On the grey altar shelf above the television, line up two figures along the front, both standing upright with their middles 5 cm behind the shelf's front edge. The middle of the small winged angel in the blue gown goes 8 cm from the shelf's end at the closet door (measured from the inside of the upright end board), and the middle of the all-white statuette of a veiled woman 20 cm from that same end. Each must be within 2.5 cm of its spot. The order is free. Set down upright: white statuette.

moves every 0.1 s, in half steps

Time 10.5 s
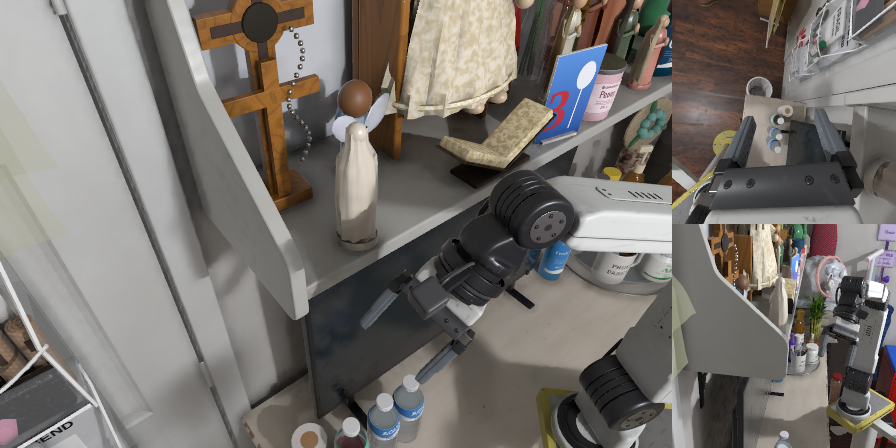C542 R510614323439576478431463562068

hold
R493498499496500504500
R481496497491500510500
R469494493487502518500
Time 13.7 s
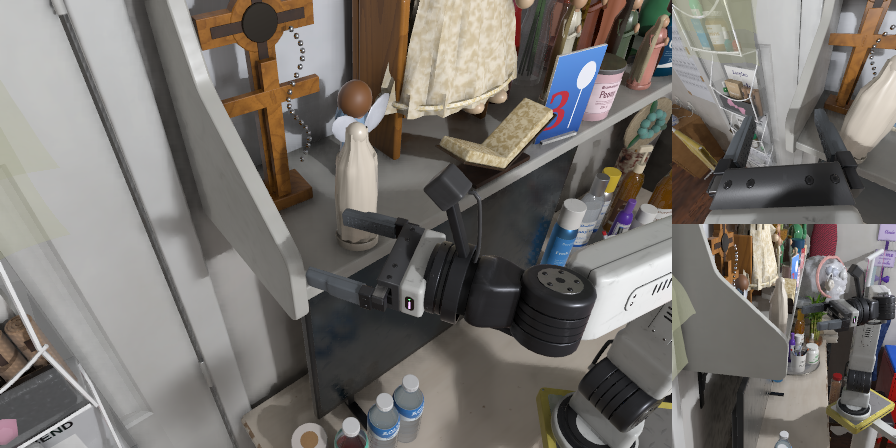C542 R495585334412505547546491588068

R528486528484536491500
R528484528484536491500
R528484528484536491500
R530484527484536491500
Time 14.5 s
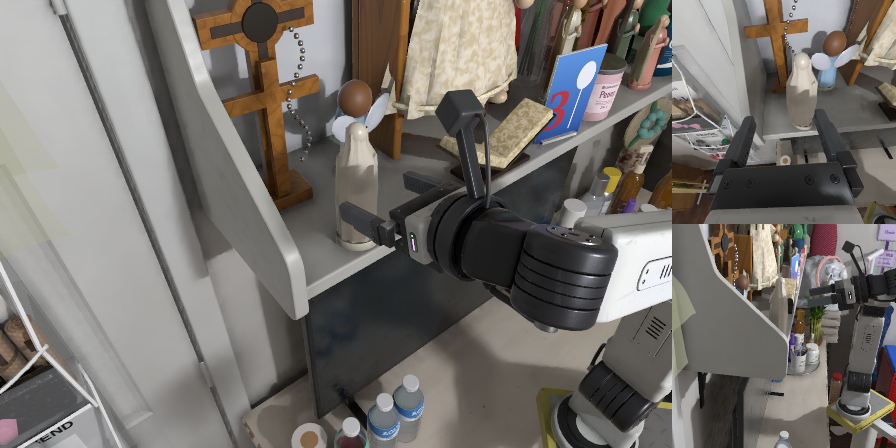C542 R507578345448529581584500554068

R525490512487534494500
R520494508490528493500
R510498504494516497500
hold
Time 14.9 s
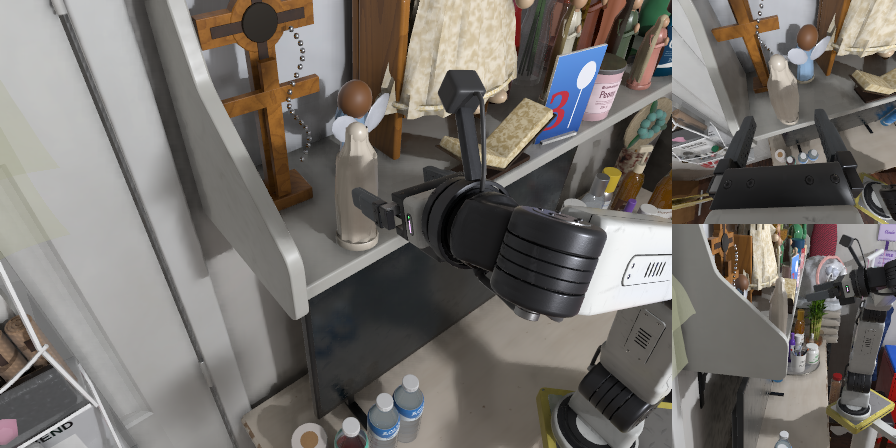C542 R511577346462536586592500540068

hold
R499500504
R490506520
R482512540
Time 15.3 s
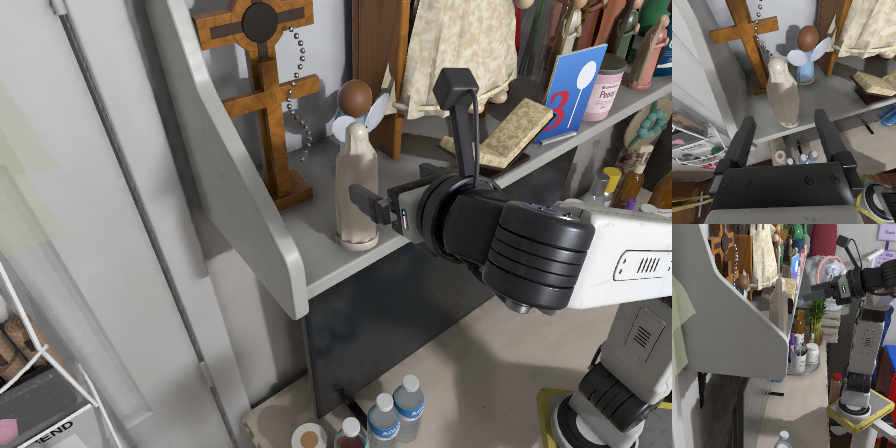C542 R509578349462535586592500540068

R473520559
R469524569
R469524567
R474520558
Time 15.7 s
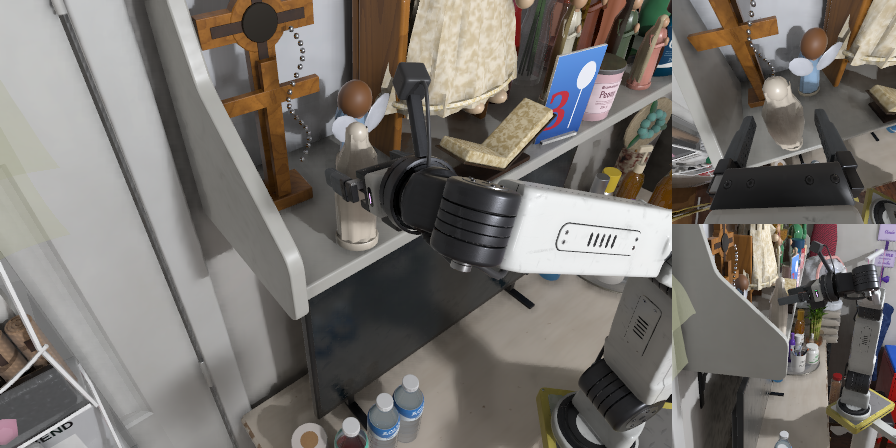C542 R503583363463535586592500540068

R479514543
R487508529
R494504513
R499502504
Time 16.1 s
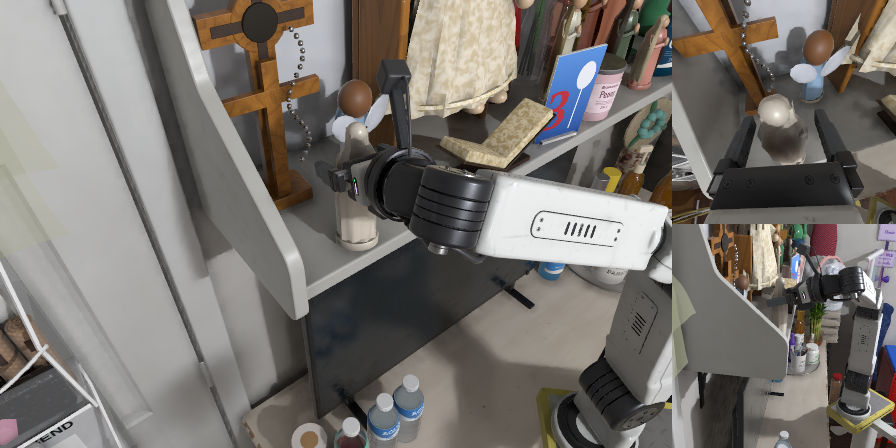C542 R501584368462535586592500540068

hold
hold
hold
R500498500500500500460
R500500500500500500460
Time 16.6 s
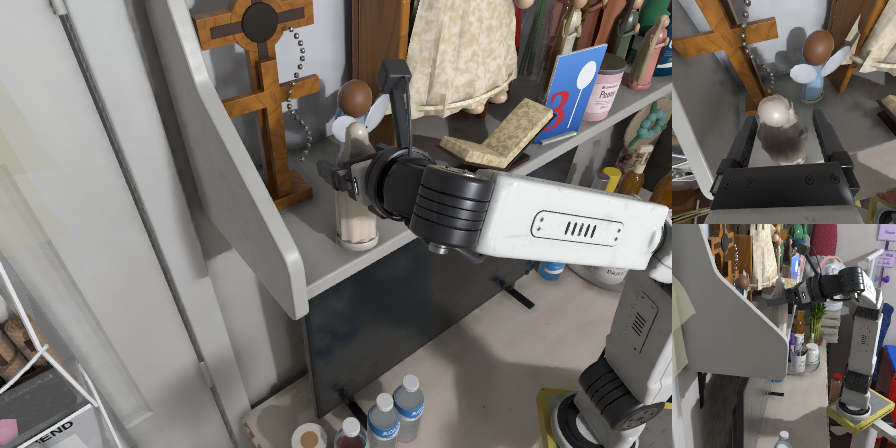C542 R501584368462535586592500540053

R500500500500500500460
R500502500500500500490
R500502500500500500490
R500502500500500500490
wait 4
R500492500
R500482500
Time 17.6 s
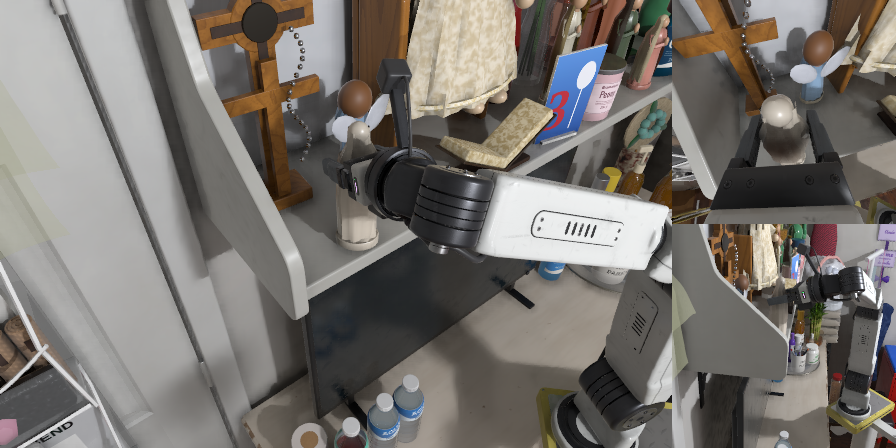C542 R501584368462535586592500540050

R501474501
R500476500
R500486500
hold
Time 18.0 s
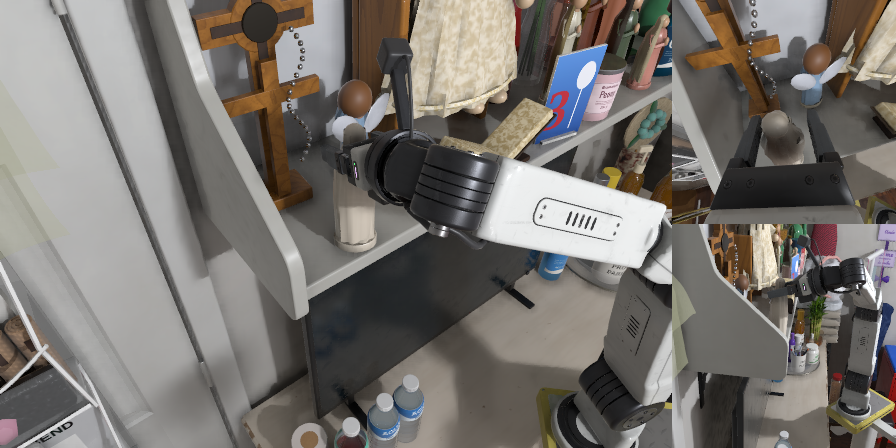C542 R501580368462535586592500540051

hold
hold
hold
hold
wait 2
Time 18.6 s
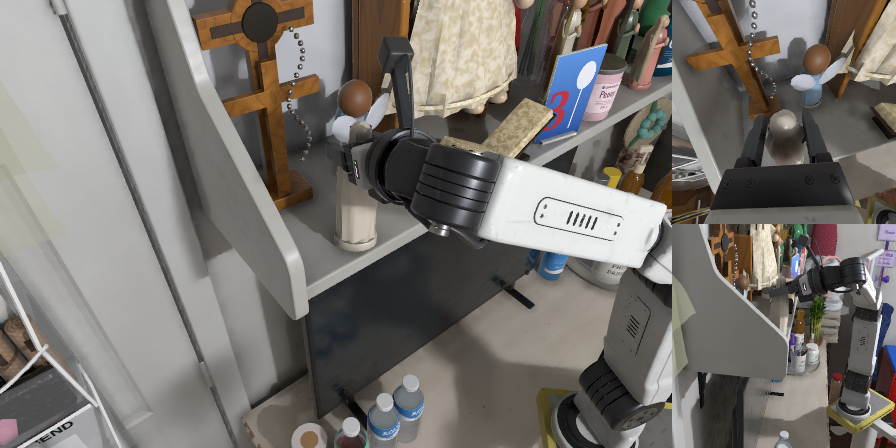C542 R501579368462535586592500540040

R500500500500500500460
hold
hold
R500502500501500499532
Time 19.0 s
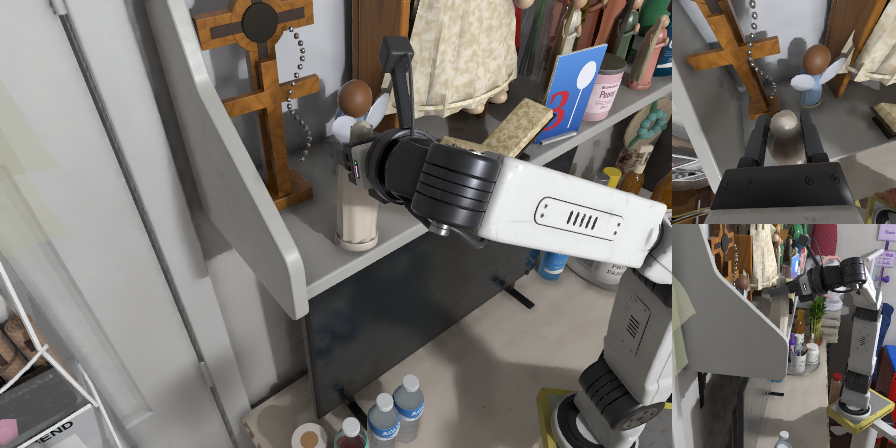C542 R501579368462535586592500540040

hold
R500500500500500500500
hold
hold
hold
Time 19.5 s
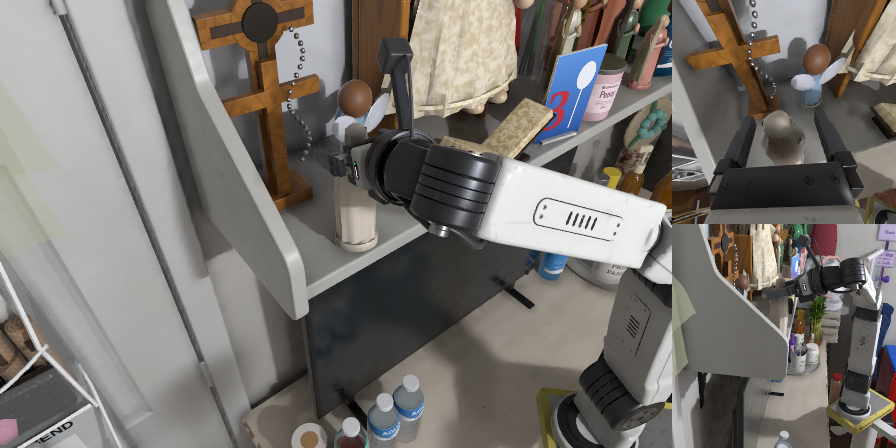C542 R501580368462535586592500540068

R499510499
R499522499
R499524499
R499520499
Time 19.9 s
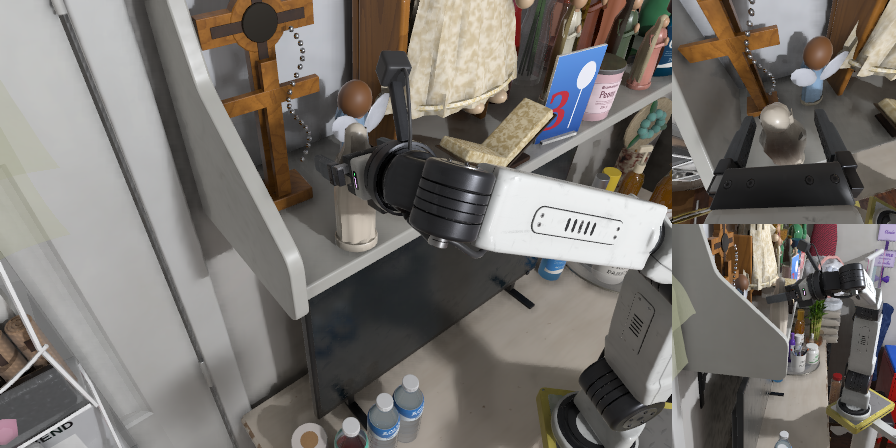C542 R501583368462535586592500540068

R497512500
hold
R500500500
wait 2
R500500500500500500460
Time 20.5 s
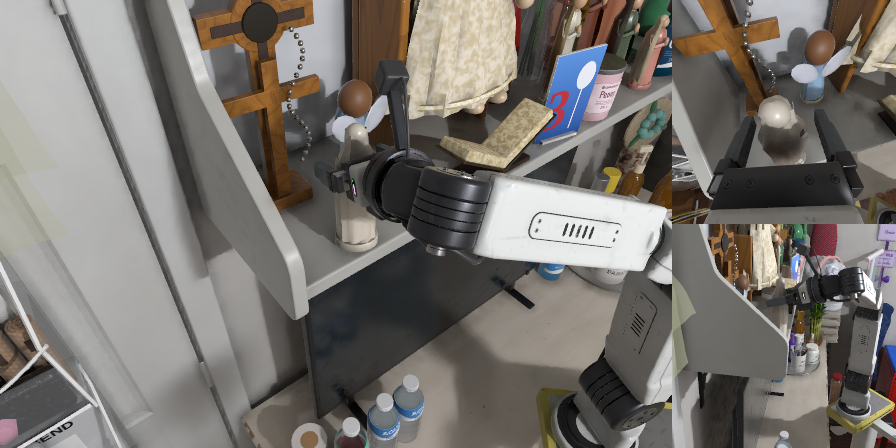C542 R500584368462535586592500540068

R500500500500500500460
R500500500500500500460
R500500500500500500490
R500500500500500500490
R500500500500500500490
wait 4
R500490500
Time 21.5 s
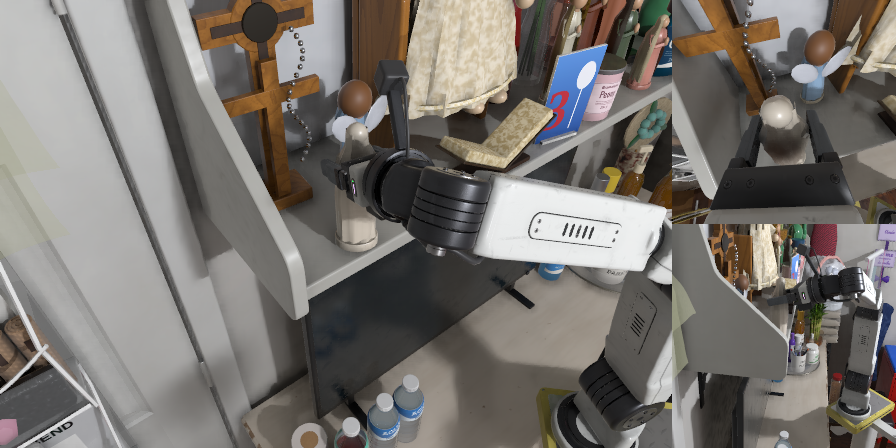C542 R500584368462535586592500540049

R500482500
R500476500
R500476500
R501484501
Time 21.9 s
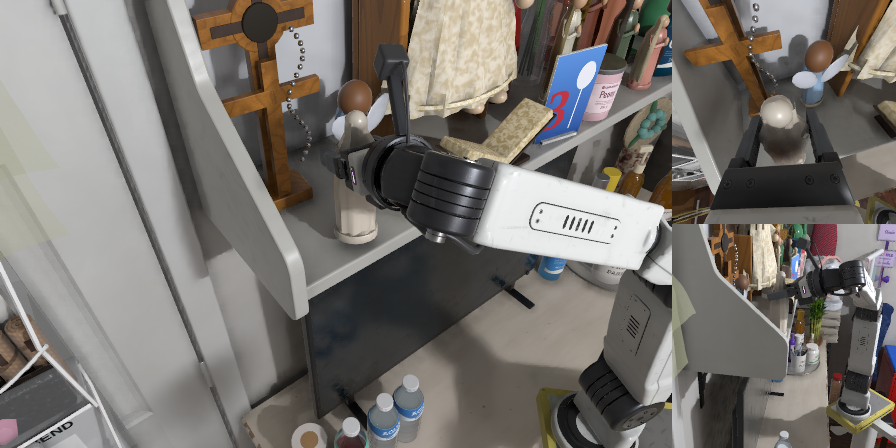C542 R500580368463535586592500540049

hold
R500498500
hold
hold
R512500514500508500500
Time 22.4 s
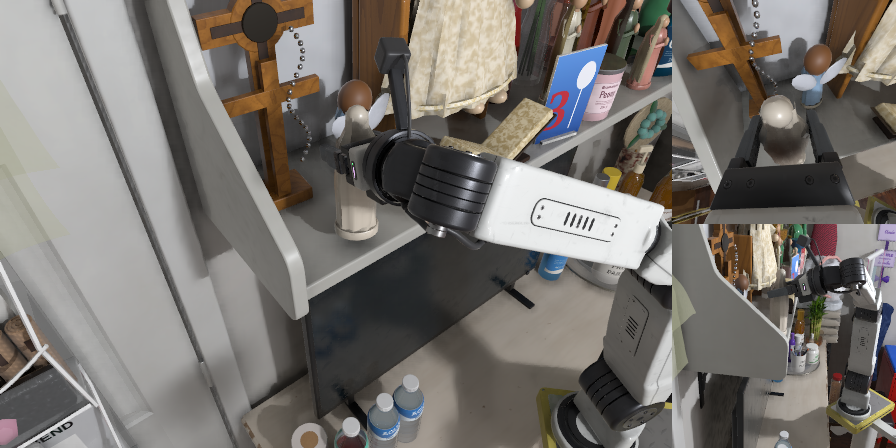C542 R500579368463535586592500540049

R527500530500516500500
R543498548500524500500
R555500558500528500500
R561502558500530500500
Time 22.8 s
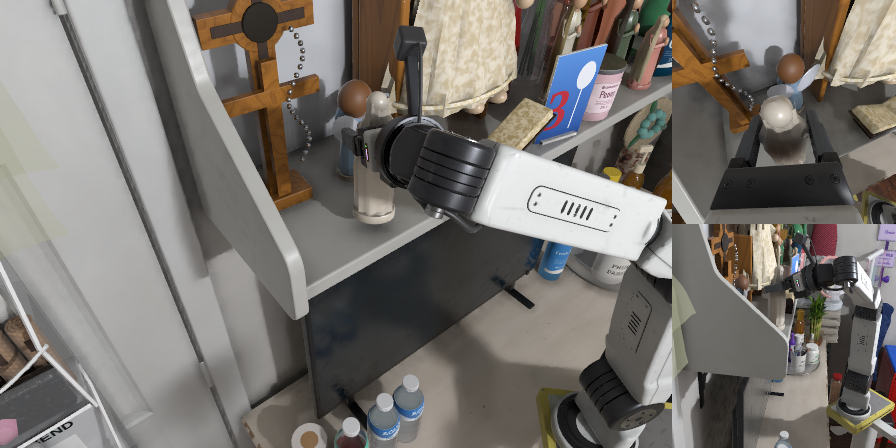C542 R509580377476535591597500525049

R562506551500530500500
R553512540500526500500
R540514531500520500500
R522518517500512500500
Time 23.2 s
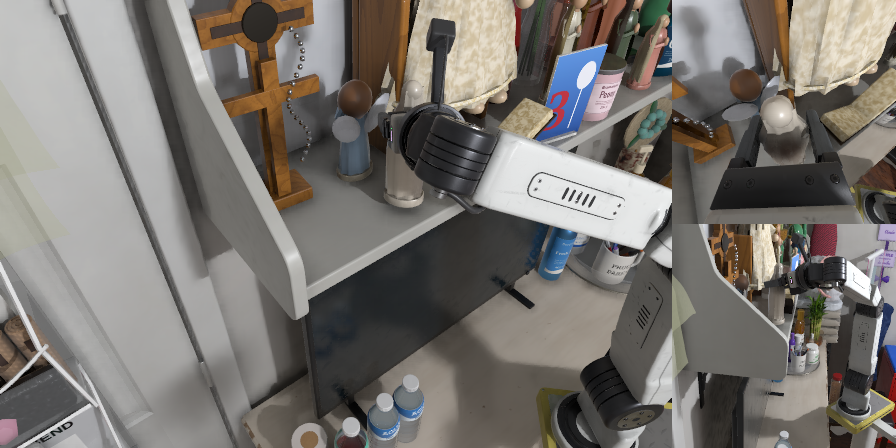C542 R519582386493535593600500507049

R512520508500506500500
hold
R501504501
hold
hold
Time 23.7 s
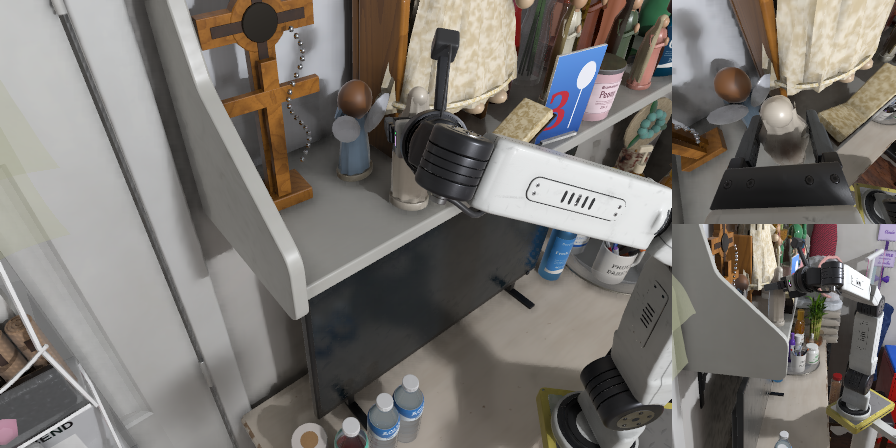C542 R521584387496535594600500505049

R500500500
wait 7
R500500500500500500517
hold
hold
hold
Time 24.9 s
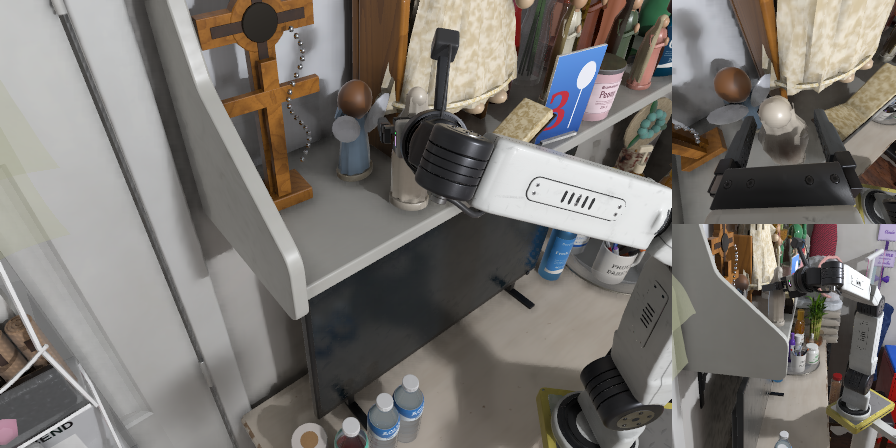C542 R521584387496535594600500505066

hold
hold
R501496482
R497492459
R484492440504502501500
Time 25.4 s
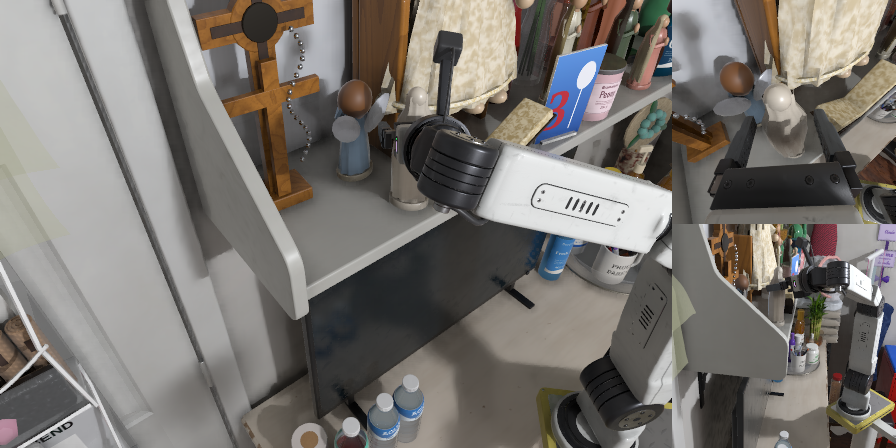C542 R521583382496535594600500504066

R469496434510506501500
R447508449517508499500
R430522476523510499500
R428530505523510499500
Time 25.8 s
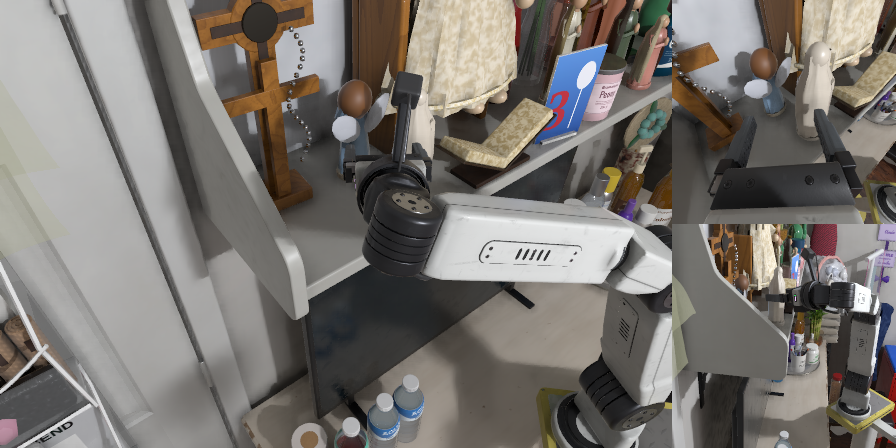C542 R509586373502522597600500498066

R440530524520508499500
R462524533513504501500
R482518532507502501500
R495508520
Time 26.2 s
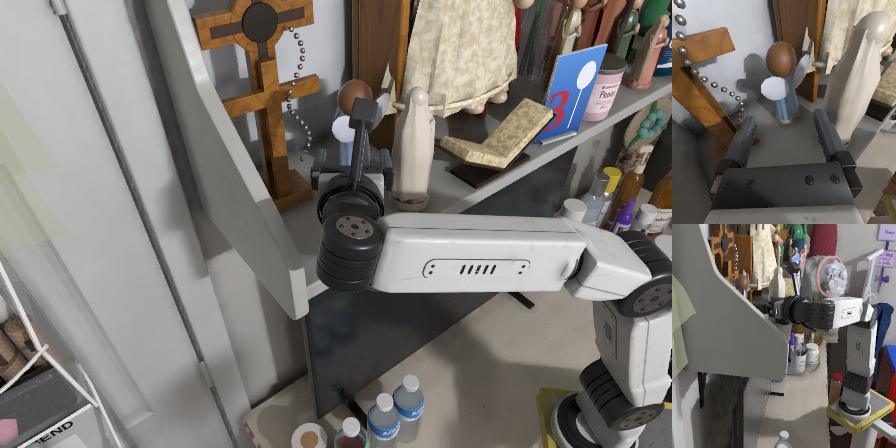C542 R502591379505514599600500495066

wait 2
R500500500
hold
R498508511499496499494
R494522530497492500500
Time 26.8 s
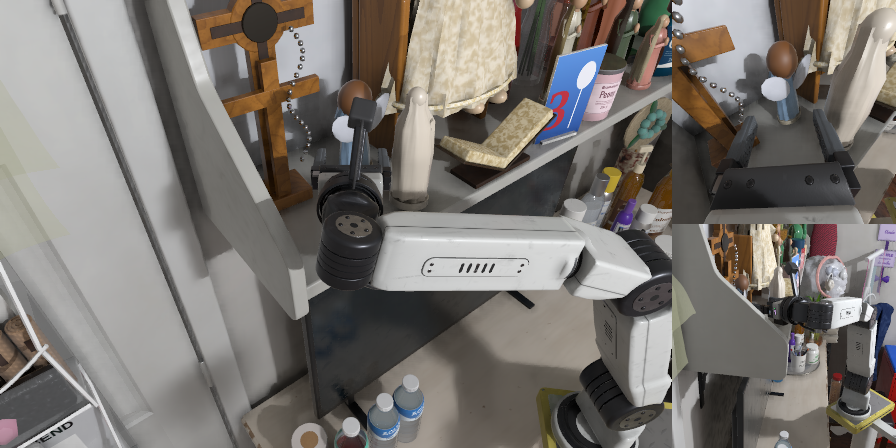C542 R501591380504514599600500496061

R494534554497492500500
R498542571497496500500
R505540578500502500500
R512528576503508500500
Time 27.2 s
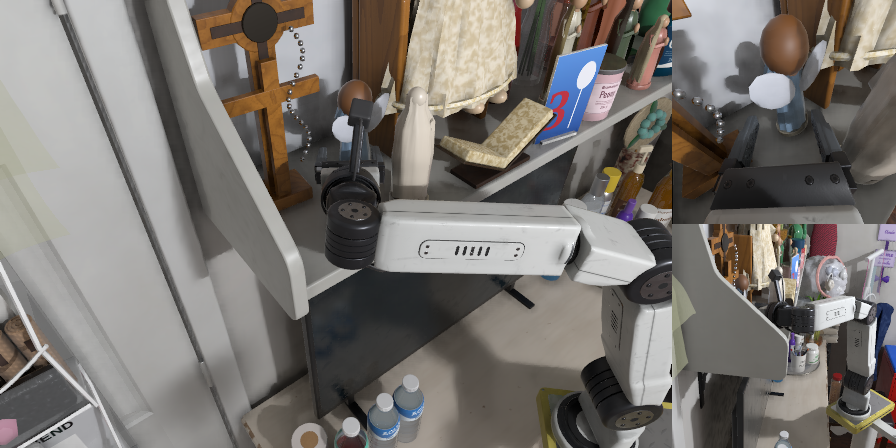C542 R501599394501516599600500499060

R514516564503510500500
R509508546503508500500
R506504527
hold
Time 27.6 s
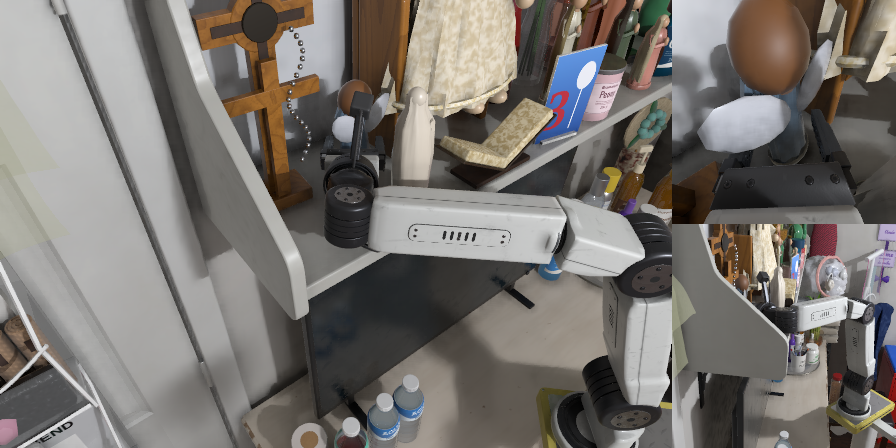C542 R503601404507514599600500493060

hold
hold
R500500500500500500460
R500500500500500500460
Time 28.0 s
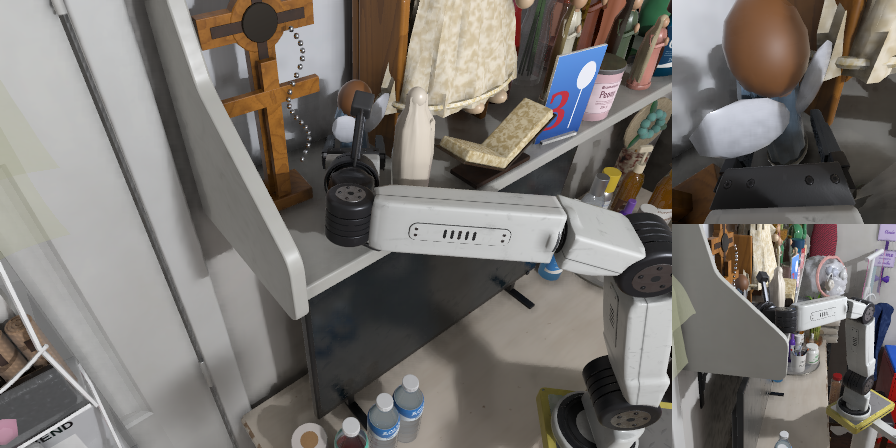C542 R503601405507514599600500493048

R500500500500500500460
R500500500500500500460
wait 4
R498488493
R497476486
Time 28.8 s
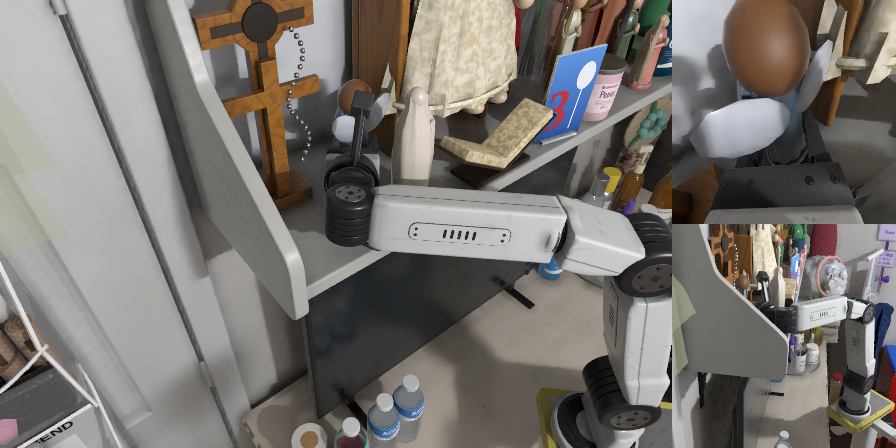C542 R503601404507514599600500493039

R496474478
R497480473
R496488480
hold
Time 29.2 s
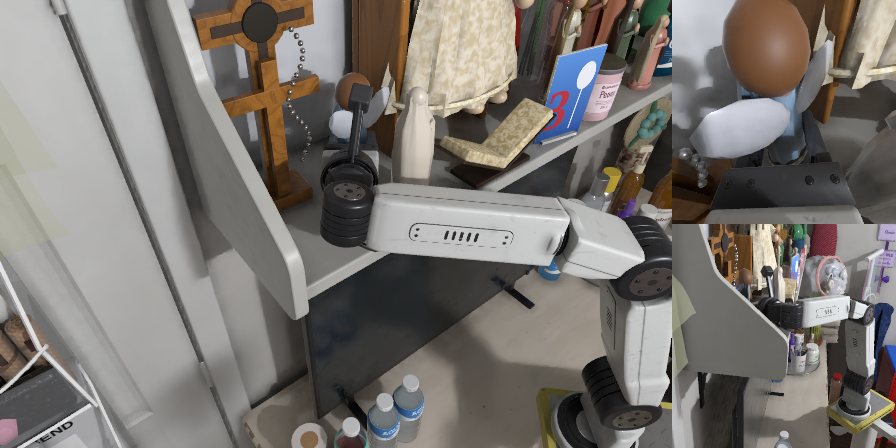C542 R502597400507514599600500493039

hold
hold
R503498481500496500500
R504496460500492500500
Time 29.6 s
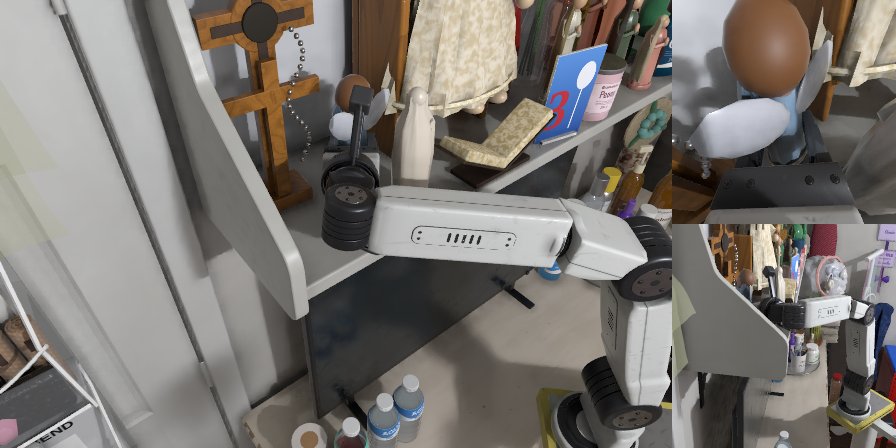C542 R503596397505514599600500495039

R497496443500482500500
R486500438500474500500
R480500433499470501500
R476504432500470500500
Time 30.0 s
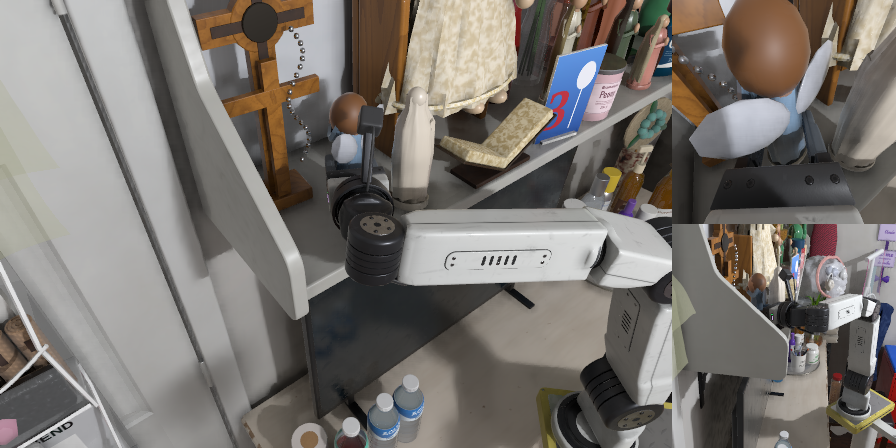C542 R500596384486514598599500514039

R473506432500470500500
R474508433500472500500
R480512444500478500500
R484516458500484500500
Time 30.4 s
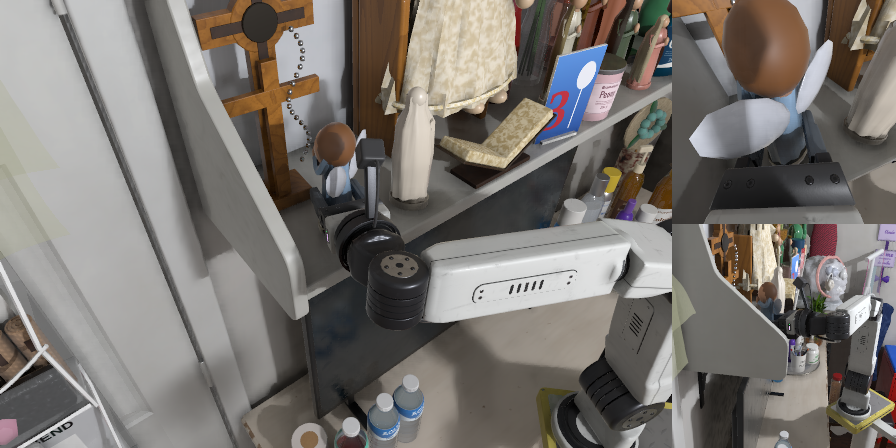C542 R495599371469514594595500531039

R490518475500490500500
R495518487500494500500
R498512496
hold
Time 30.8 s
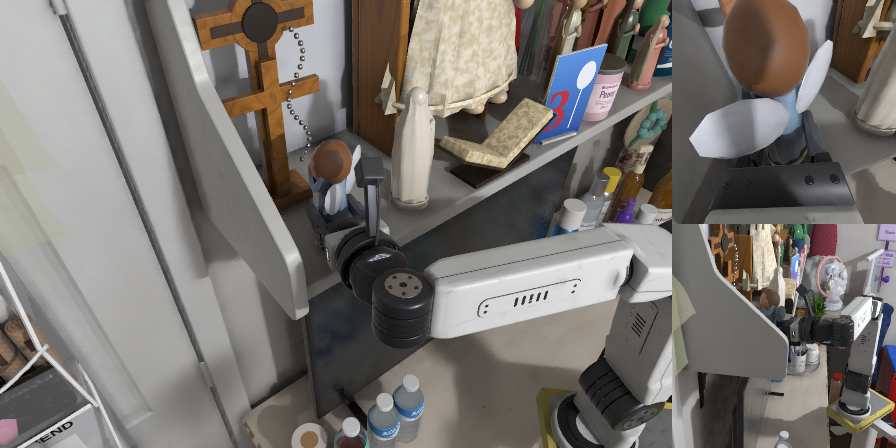C542 R494601368465514593594500535039

hold
R500500500499500499528
hold
hold
hold
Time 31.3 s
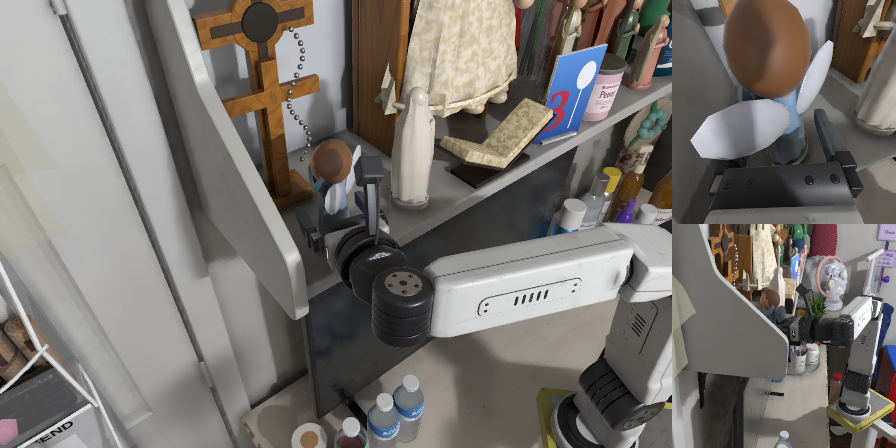C542 R494601368465515593594500535067

R504498490
R510494474
R518486454
R524480438
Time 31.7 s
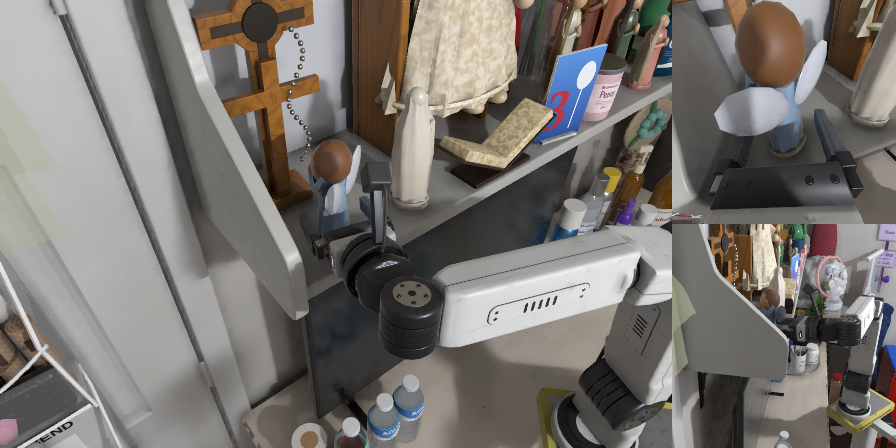C542 R496600363465515593594500535067

R528476425
R529476421
R529478421
R529480424
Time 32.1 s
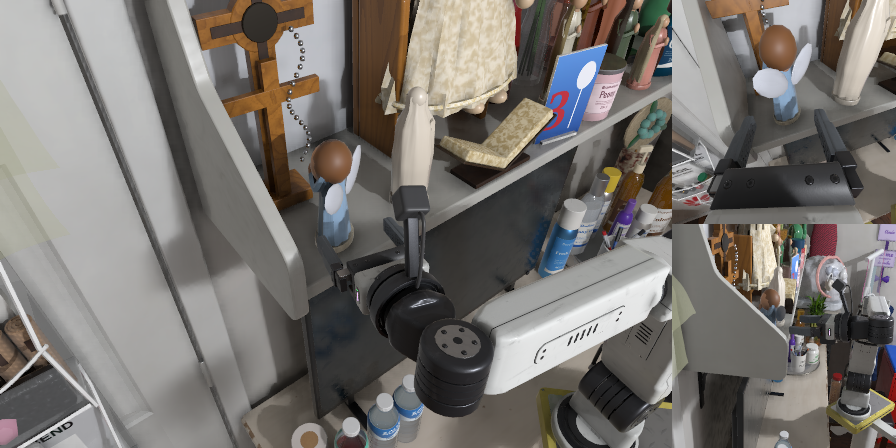C542 R502595347465514593594500535067

R527482432
R520484445
R514490464
R506496484
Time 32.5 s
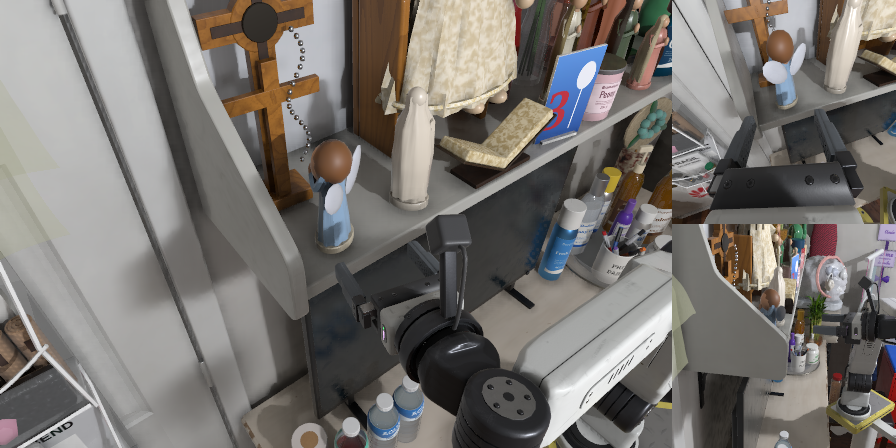C542 R507592335465514593594500535067

hold
hold
R500500500
hold
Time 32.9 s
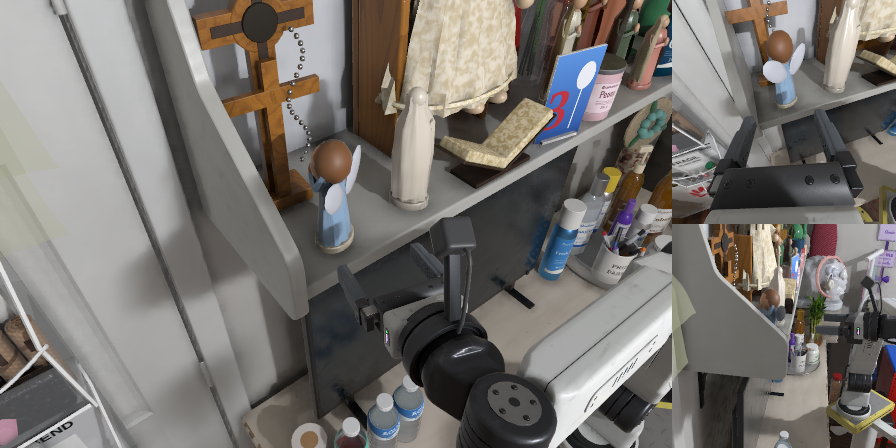C542 R507592334465514593594500535067

hold
hold
hold
hold
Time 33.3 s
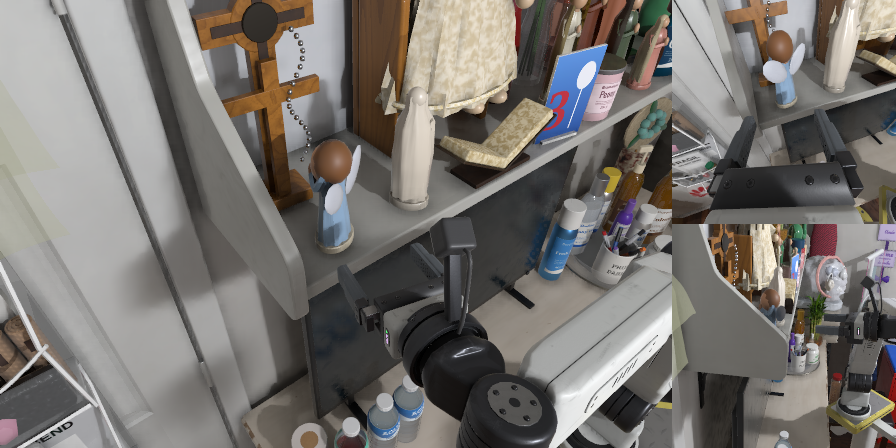C542 R507592334465514593594500535067

done
